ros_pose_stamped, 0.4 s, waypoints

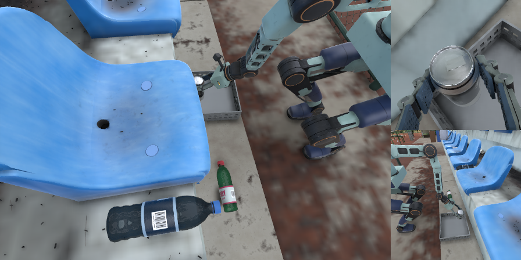R 576 -208 270, 62 -34 -71, -56 -83 -8, 63. Camera 712 409 1049, -10 -44 -89, -99 16 3
pose: {position: {x: 0.5764, y: -0.2077, z: 0.2702}, orientation: {x: 0.880, y: -0.284, z: 0.374, w: 0.075}}
gripper: {position: 0.0634}

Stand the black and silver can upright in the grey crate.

pose: {position: {x: 0.5776, y: -0.2096, z: 0.1988}, orientation: {x: 0.875, y: -0.243, z: 0.403, w: 0.111}}
gripper: {position: 0.0607}
